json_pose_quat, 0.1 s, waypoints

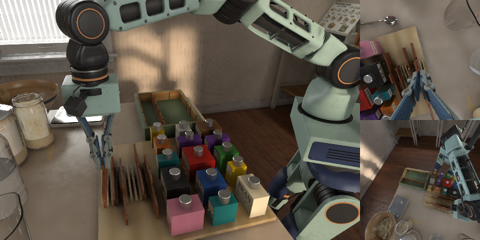R 555 390 140, 2 1 -100, 87 48 2, 4. Base. Camera 291 762 480, 21 -85 -49, -97 -25 2
{"arm": {"position": [0.555, 0.390, 0.140], "rotation": [0.004, 0.508, 0.862, 0.008], "gripper": 0.004}, "base": [0.000, 0.000, 0.000]}

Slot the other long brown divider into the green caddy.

{"arm": {"position": [0.556, 0.334, 0.158], "rotation": [0.002, 0.600, 0.800, 0.001], "gripper": 0.000}}
